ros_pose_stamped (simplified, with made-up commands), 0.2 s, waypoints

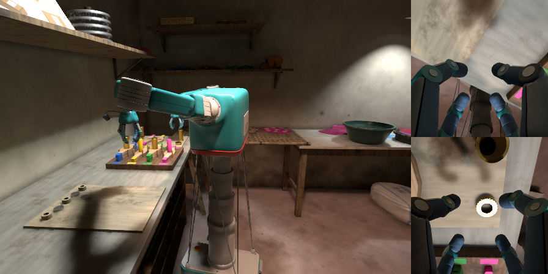R 431 -403 132, 1 0 -100, -83 56 0, 62, tips 0 -37 123, 38 0 123, 0 38 123, -37 0 123. L 342 330 235, 0 -1 -100, 100 -4 0, 42, tips 0 28 123, 27 0 123, 0 -27 123, -27 0 123. Base. Camera -246 1202 499, 26 -93 -25, -96 -27 -1
right_pose: {position: {x: 0.4305, y: -0.4030, z: 0.1321}, orientation: {x: -0.469, y: 0.883, z: 0.000, w: 0.004}}
right_gripper: {position: 0.0615}
right_thumb: {thumb_x: 0.0000, thumb_y: -0.0372, thumb_z: 0.1227}
right_index: {index_x: 0.0378, index_y: 0.0000, index_z: 0.1229}
right_middle: {middle_x: 0.0000, middle_y: 0.0377, middle_z: 0.1227}
right_ring: {ring_x: -0.0370, ring_y: 0.0000, ring_z: 0.1227}
left_pose: {position: {x: 0.3425, y: 0.3303, z: 0.2351}, orientation: {x: 0.720, y: 0.694, z: -0.003, w: 0.001}}
left_gripper: {position: 0.0416}
left_thumb: {thumb_x: 0.0000, thumb_y: 0.0279, thumb_z: 0.1229}
left_index: {index_x: 0.0273, index_y: 0.0000, index_z: 0.1231}
left_middle: {middle_x: 0.0000, middle_y: -0.0271, middle_z: 0.1228}
left_ring: {ring_x: -0.0273, ring_y: 0.0000, ring_z: 0.1228}
base: {forward: 0.0000, left: 0.0000, turn_left: 0.000}

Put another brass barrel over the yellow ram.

right_pose: {position: {x: 0.4309, y: -0.4533, z: 0.1254}, orientation: {x: -0.469, y: 0.883, z: 0.000, w: 0.000}}
right_gripper: {position: 0.0621}
right_thumb: {thumb_x: 0.0000, thumb_y: -0.0375, thumb_z: 0.1227}
right_index: {index_x: 0.0382, index_y: 0.0000, index_z: 0.1230}
right_middle: {middle_x: 0.0000, middle_y: 0.0382, middle_z: 0.1228}
right_ring: {ring_x: -0.0373, ring_y: 0.0000, ring_z: 0.1227}
left_pose: {position: {x: 0.3424, y: 0.3303, z: 0.2349}, orientation: {x: 0.720, y: 0.694, z: -0.003, w: 0.001}}
left_gripper: {position: 0.0412}
left_thumb: {thumb_x: 0.0000, thumb_y: 0.0271, thumb_z: 0.1228}
left_index: {index_x: 0.0271, index_y: 0.0000, index_z: 0.1229}
left_middle: {middle_x: 0.0000, middle_y: -0.0270, middle_z: 0.1228}
left_ring: {ring_x: -0.0271, ring_y: 0.0000, ring_z: 0.1228}
base: {forward: 0.0002, left: 0.0000, turn_left: -0.001}
